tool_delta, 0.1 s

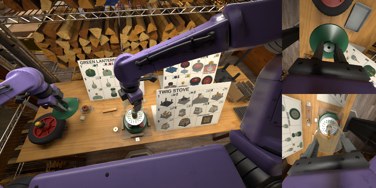R -37 423 230, 1 100 0, 53 0 -85, 72. L -402 492 246, 0 100 0, -26 1 96, 34. Base. Camera 713, 0 84 55, 100 0 0

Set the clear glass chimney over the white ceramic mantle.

R500501532501499500506 L500500499500500500466 B500500500
